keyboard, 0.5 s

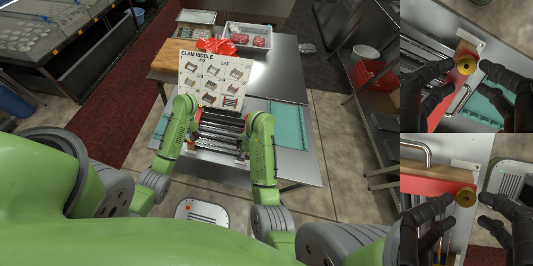R 212 676 284, 0 100 0, -4 0 -100, 30, tips 18 -24 147, 18 23 147, -18 23 147, -18 -23 147. L -54 675 367, 0 100 0, -97 0 -24, 30, tips 18 23 147, 18 -23 147, -18 -23 147, -18 23 147. Base. Head 13 60. Camera 799, 0 87 50, 100 0 0

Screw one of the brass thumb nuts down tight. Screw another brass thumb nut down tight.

R> d9 s16 q58 L> a13 s13 q60 x1
